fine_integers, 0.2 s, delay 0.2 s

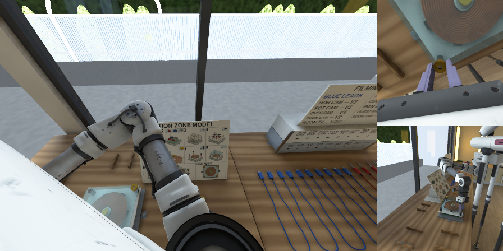R 108 415 103, 0 -1 -100, 20 -98 1, 25. Base. Camera 245 36 632, 66 32 -68, 44 -90 0
10779,41517,10270,31161,3075,8,2524,0,0,0

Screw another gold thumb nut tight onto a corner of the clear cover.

10815,41646,10281,31191,3122,83,3825,1,-5,-1
